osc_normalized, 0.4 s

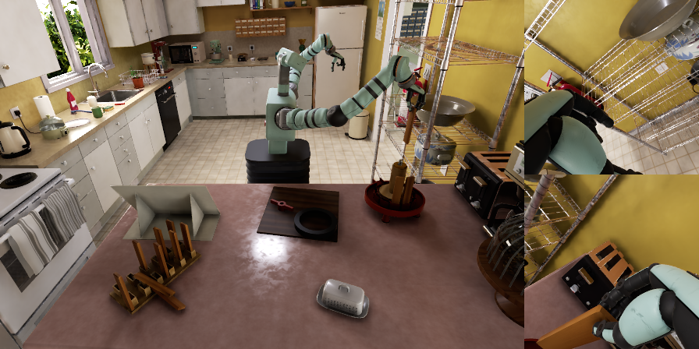R 553 -439 449, 0 0 -100, 100 10 0, 6, tips 12 30 104, 20 48 105, 6 49 105. L 359 350 457, 0 0 -100, -96 -29 0, 39, tips 13 -4 105, 13 -75 105, 5 -36 62. Base. Camera 42 -1715 879, -9 86 -50, 100 7 -5

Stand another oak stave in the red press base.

[0.071, -0.151, -0.291, 0.000, 0.004, -0.318, 1.00, 0.000, 0.000, 0.000, 0.000, 0.000, 0.000, 0.000, 0.000, 0.000, -0.002, 0.000, 0.000, 0.000, 0.000, 0.000, 0.04, 0.000, 0.000, 0.000, 0.000, 0.000, 0.000, 0.000, 0.000, 0.000, 0.000, 0.000, 0.000]
